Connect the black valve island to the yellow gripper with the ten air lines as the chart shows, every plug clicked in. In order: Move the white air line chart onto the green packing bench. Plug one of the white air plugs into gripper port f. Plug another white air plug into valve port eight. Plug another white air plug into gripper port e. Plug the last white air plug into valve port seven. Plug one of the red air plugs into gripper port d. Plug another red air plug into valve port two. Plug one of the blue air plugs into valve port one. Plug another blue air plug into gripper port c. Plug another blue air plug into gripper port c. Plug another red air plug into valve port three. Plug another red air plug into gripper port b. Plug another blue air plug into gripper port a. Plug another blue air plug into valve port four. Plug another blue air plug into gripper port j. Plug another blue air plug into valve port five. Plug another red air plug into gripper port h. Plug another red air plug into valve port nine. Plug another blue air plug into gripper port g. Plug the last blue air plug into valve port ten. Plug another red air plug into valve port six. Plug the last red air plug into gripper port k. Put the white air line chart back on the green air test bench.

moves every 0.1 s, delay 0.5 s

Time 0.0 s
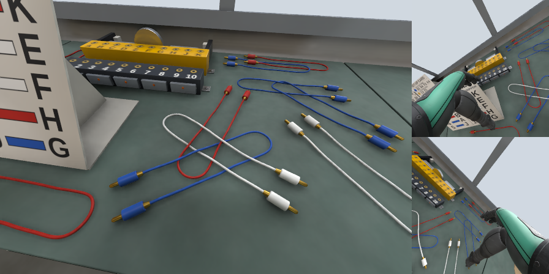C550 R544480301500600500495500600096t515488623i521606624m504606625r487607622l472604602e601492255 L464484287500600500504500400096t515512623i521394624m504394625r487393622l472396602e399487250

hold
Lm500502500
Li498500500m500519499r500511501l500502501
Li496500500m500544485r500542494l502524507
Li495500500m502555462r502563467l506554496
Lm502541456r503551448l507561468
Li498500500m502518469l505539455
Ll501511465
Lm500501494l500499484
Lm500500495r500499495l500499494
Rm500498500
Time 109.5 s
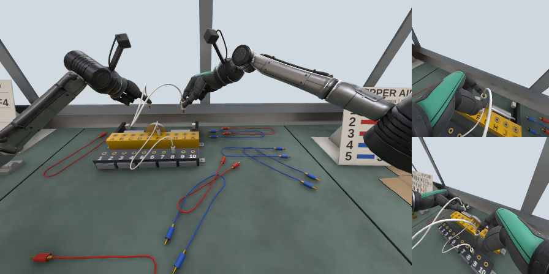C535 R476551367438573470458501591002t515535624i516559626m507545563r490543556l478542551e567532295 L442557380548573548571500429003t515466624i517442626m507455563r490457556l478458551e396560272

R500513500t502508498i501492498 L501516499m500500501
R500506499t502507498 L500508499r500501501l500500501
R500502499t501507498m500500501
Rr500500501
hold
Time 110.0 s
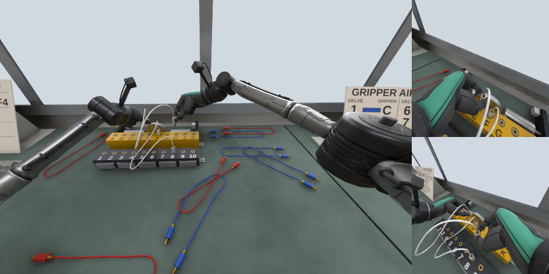C535 R469567370438572467454501589002t515535624i516559626m507545563r490543556l478542551e560539296 L436579384545572553576500435003t515466624i516442626m507455563r490457556l478458551e396566268

hold
hold
R500499500 L501501500500499503500
L501503500500499506500
L501505500500500505500
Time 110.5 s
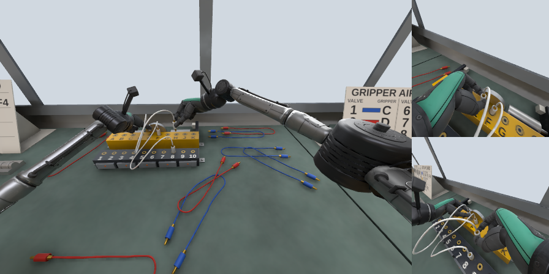C535 R469571370438572468454501589003t516534624i516560626m507545564r490543557l478542551e560542296 L436584384545572553576500435004t516467624i516441626m507455563r490458557l478458552e396568268

L501505500
L500505499
L500504499
hold
L500501500
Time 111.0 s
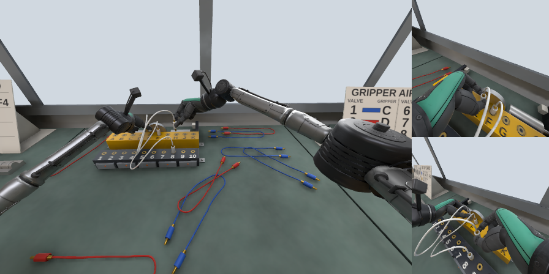C535 R469571370438572468454501589003t516534624i516560626m507545564r490543557l478542551e560542296 L436585384540575553577504436004t516467624i516441626m507455563r490458557l478458552e397569268

L500501500t500492498m500500501
hold
L500501500t500491498i502510497
L500504500t500486495i502515494
L501508501t501481493i503519492
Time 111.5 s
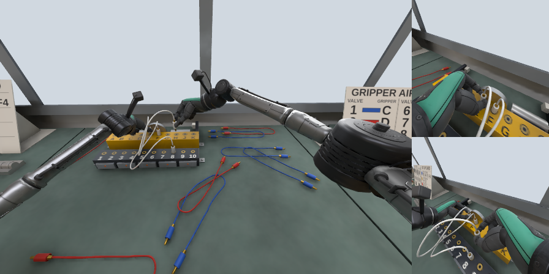C535 R469571370438572468454501589003t516534624i516560626m507545564r490543557l478542551e560542296 L436587384540575553576505436004t516467624i516441626m507455563r490458557l478458552e397569268

L500511501t501478491i504522490m500500499r500499499l500500499
L500513500t502474490i505525489
L499513499t502471487i506528486
L500514499t501468486i506531484
Lt501466483i507534481
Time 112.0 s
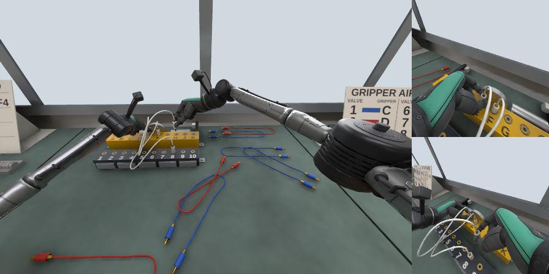C535 R469571370438572468454501589003t516534624i516560626m507545564r490543557l478542551e560542296 L436587384540575553576505436003t516466624i516442625m507455564r490458557l478458552e397570268

L501512500m500500499
hold
L499509500
L499509501
L499509502
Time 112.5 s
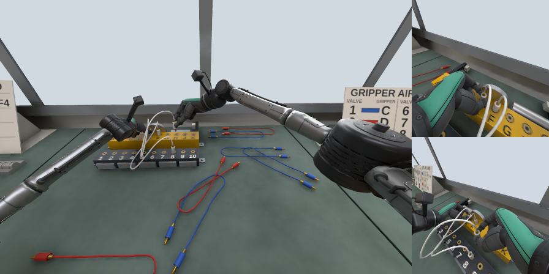C535 R469571371438572468454501589003t516534624i516560626m507545564r490543557l478542551e560542297 L436590384540574554576505436002t517465624i516442625m507455563r490457556l478458551e397571268

L500509502
L501508502
L501505501
L501502501
L500501501
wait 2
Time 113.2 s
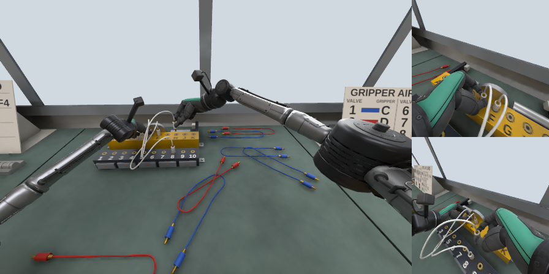C535 R469571371438572468454500589003t516534624i516560626m507545564r490543557l478542551e560542297 L436590385540574554576505436002t517465624i516443625m507455563r490457556l478458551e397571268

hold
hold
hold
Lt500474489i505527487
Lt500491497i502510497
Lt500501500i500499500
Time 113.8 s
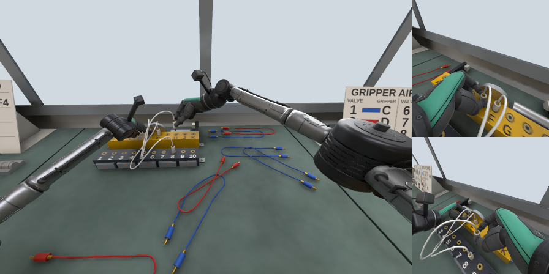C535 R469571370438572468454501589003t516534624i516560626m507545564r490543557l478542551e560542296 L436590384540575553576505436002t516465624i516442625m507455563r490457556l478458551e398571268

Lt500501500i500499500
Lt500501500i500498500
Lt500501500i500498500
Lt500505500i499494500m500500502r500501501l500501501
Lt499507500i499493500r500500503l500500503
Lt499505500m500501507r500502506l500501503
Lt499502500m500503506r500501503l501502506
Lm499501507r500503504
Lm499500505r500502503l500500503
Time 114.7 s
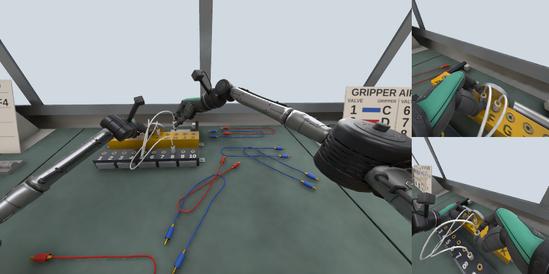C535 R469571370438572468454501589003t516534624i516560626m507545564r490543557l478542551e560541296 L436590384540575553576504436008t517470624i516438626m507455563r490457557l478459551e398571267

Lr500501504l500500502
R497500497 L500496500i499499500r500500502
R494500493501499500500e503497500 L500492499m500500501r500499502e497494501
R489500488502499501500e506496499 L498482495
R484501484502500501500 L495474490500502500500
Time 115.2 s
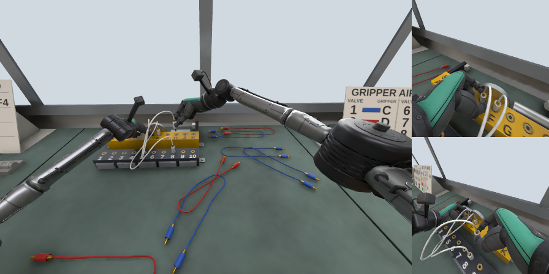C535 R469571370438572468454501589003t516534624i516560626m507545564r490543557l478542551e560541296 L436590384540575553576505436014t516474624i515433626m506457572r490460563l478461558e398571267

R482504482 L494469481500507499500i500501500
R483508482501500500500 L496469472500513499500
R486513485502500501500 L500474464500521499500
R489517489 L504482459499527498500
R494519494 L506490457499530498500
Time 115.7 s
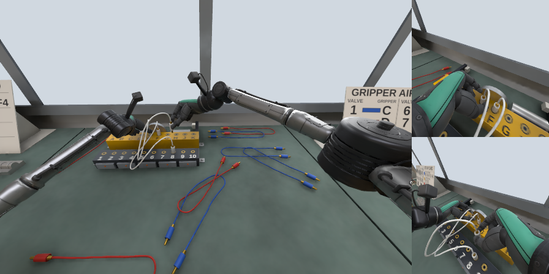C535 R464571366438572469454499589003t516534624i516560626m507545564r490543557l478542551e562541296 L435584382541575553576505435015t515474624i515432626m506457574r490460566l478461559e395568267

R497518497t500507499i501490497l500499501 L507495457499531498500
R499518499 L507497459499530498500
R500516500 L507498463499527498500
R501512500 L506499472499521498500
R501507500t500509497i502489497 L503500482499514499500e495494492
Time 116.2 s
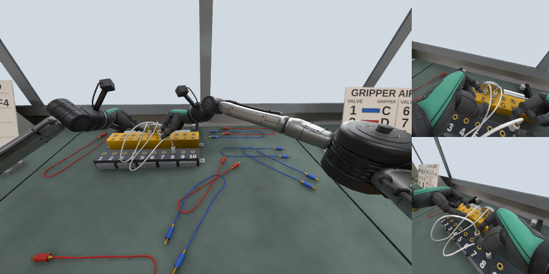C535 R458579359437572470454497589003t516534624i516560626m507545564r490543557l478542551e563543296 L437573363559574533546503411014t515474624i515433626m506457574r490460566l478461559e381561252

R501504500 L501500491500507499500
hold
hold
hold
hold
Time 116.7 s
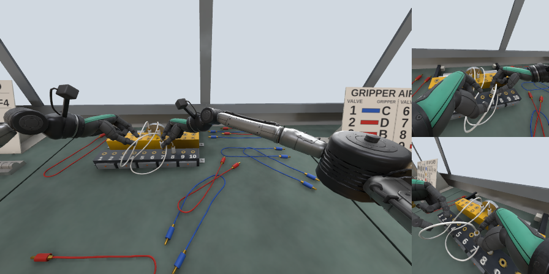C535 R458586359437572470454497589003t516534625i516559626m507545564r490543557l478541552e563547296 L440572345569573505506500400014t515474624i515433626m506457574r490460566l478461559e375556242

hold
hold
hold
hold
hold
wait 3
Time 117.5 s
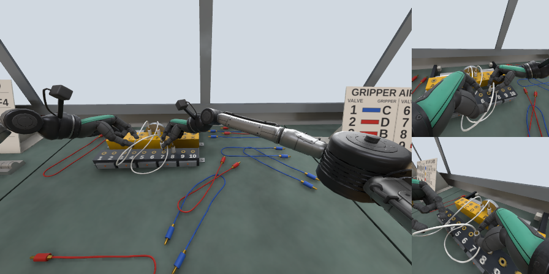C535 R458586359437572470454497589003t516533625i516558626m507545564r490543557l478541552e563547295 L440571344569572503504501400014t515474624i515433626m506457574r490460566l478461559e374555241

hold
hold
hold
hold
hold
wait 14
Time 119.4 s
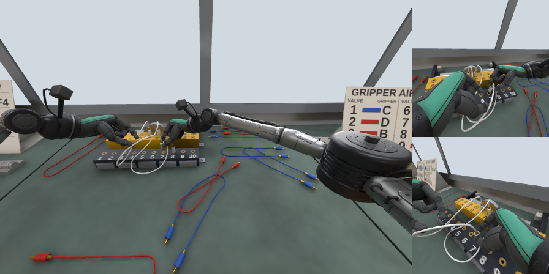C535 R458586359437572470454497589003t515533625i516558626m507545564r490543557l478541552e563547295 L440571344569572503504501400014t515474624i515433626m506457574r490460566l478461559e374555241

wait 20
R500502501497500499500
R499504502494500499500
R499505501
R500505500e497500501
R501504500
R500503500
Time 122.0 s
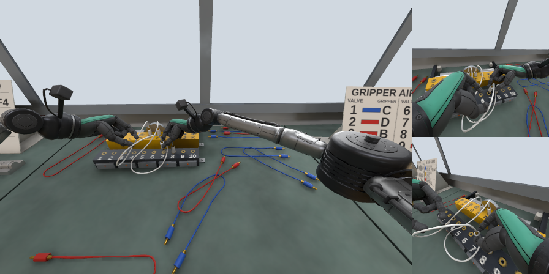C535 R458586359437572470454497589003t515533625i516558626m507545564r490543557l478541552e563547295 L440571344569572503504501400014t515474624i515433626m506457574r490460566l478461559e374555241

R500503500
hold
hold
Rt500511497i501488496
Rt500513496i501487495m500500499r500500499l501501499
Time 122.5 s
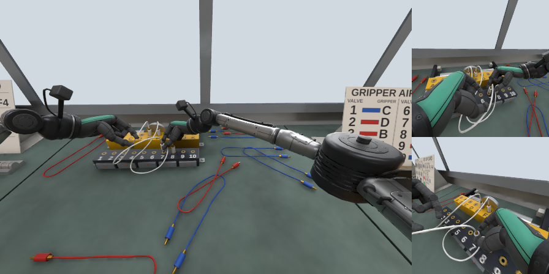C535 R457589359438571467454502589003t515533625i516558626m507545564r490543557l478541552e560548296 L440572344569572503504501400014t515474624i515433626m506457574r490460566l478461559e374555241

Rt501514496i502485495
Rt501516495i503484494l500501499
Rt501517495i503483494
Rt501518494i503482493
hold
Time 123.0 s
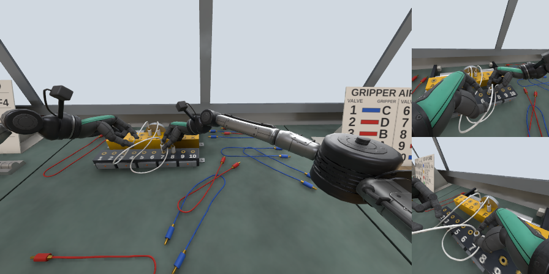C535 R457589359438571467454502589003t515533625i516557626m507545564r490543557l478541552e560548296 L440572344569572503504501400014t515474624i515433626m506457574r490460566l478461559e374555241

Rt502517495i503484494
Rt502518494i503482493
hold
hold
hold
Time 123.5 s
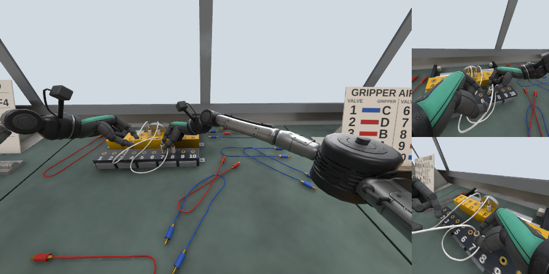C535 R457589359438571467454502589003t515533625i516557626m507545563r490543556l478542551e560548296 L440572344569572503504501400014t515474624i515433626m506457574r490460566l478461559e374555241

R500504499t501517495i503484494
R500508499t502524491i504477490
R500511500499500500500t503532486i506469484
R500512501t504536483i506465481
R501513500t504537482i506464479
R501514500
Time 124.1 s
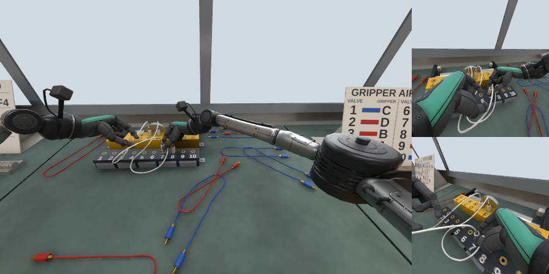C535 R457589359438571467454502589003t515533625i516557626m507545563r490543556l478542551e560549296 L440572344569572503504501400014t515474624i515433626m506457574r490460566l478461559e374555241

R500513500
R500510501t503537482
hold
R502509500
R501509499
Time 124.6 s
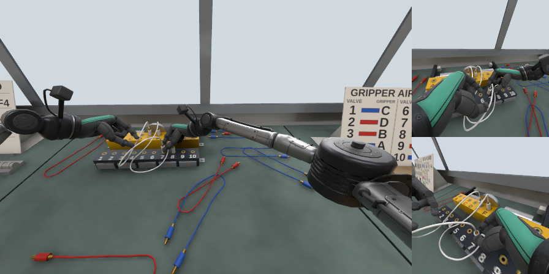C535 R457592360437570467454501589002t516534625i517557626m507545563r490543556l478542551e559551296 L440571344569572504504501400014t515474624i515433626m506457574r490460566l478461559e374555242

R501509498
R500509498
R499508499
R499505499
R500502499
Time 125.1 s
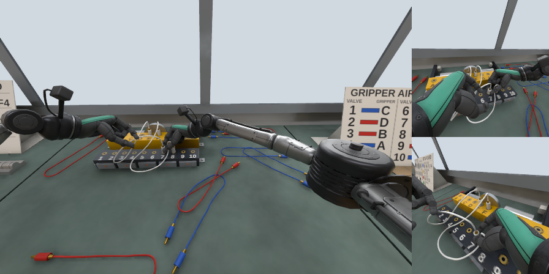C535 R458592360437570467454501589002t517534625i516556626m507545563r490543556l478542551e559551296 L440572344569572504504501400014t515474624i515433626m506457574r490460566l478461559e374555242

R500502499
hold
hold
Rt503534484i506467482m500500501 L499497500499500504500t500502500i500498500
Rt501518493i503484492m499499505r500500503l501498503 L496494500499500508500
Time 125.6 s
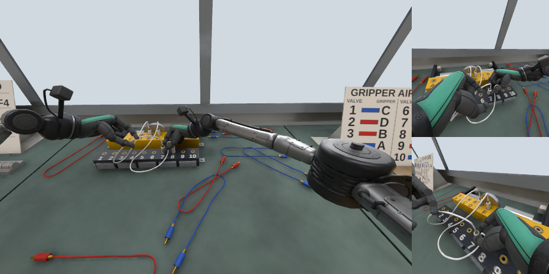C535 R457592360437570467454502589002t516534625i516557626m507545563r490543556l478542551e559551296 L440571344569572504504501400014t515474624i515433626m506457574r490460566l478461559e374555242

Rt500498499i500505499m499499509r500497505l501498506 L493489500499501514500
R500502500t499491500i498512500m500499506r500498505l501498507 L490486500499501519500
R500498500t499489500i498513500 L491483500499501522500
R501492501t498490500m500500502r500500502l500499503 L496484499499502523500
R504482502t499493500i500503500r500500502 L509486500500507521500
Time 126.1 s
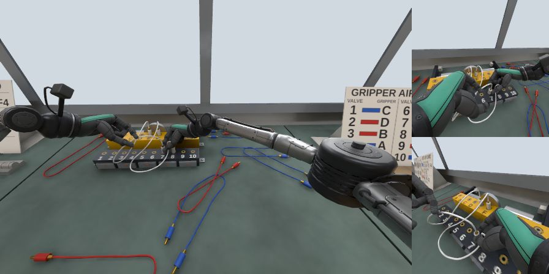C535 R457592360437570466454502589002t516534625i517557626m507545565r490543557l478542552e560551296 L439570344565576503504500400016t515475624i515431626m506457574r490460566l478461559e375555243

R508473503501500499500t499496500m500500502r500500502e506482502 L522490500501512518500
R514464506503500494500t500501500i500499500m500500502r500500502 L535494501501517515500
R517458509506499489500t500503500r500500502 L544496501502520514500
R518457509509499483500r500500502 L548497500503522512500
R519459507511500479500i500499500 L548498500504521511500
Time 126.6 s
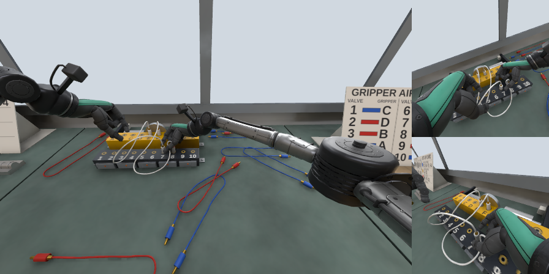C535 R458589360438570466454502589020t515522624i515571625m506544572r490540563l478539559e560549296 L436563344532595500499500400017t515476624i515431626m506457574r490460566l478461559e378551253

R525465501511501480500e506456494 L547499500505520511500
R533473494508502484500e520464490 L548499499506520510500
R545483484504504492500e541477486 L547499500506520509500
R554491476500505499500e557488480 L546500501507520509500
R561495471498505504500e566497472 L545500502507520509500
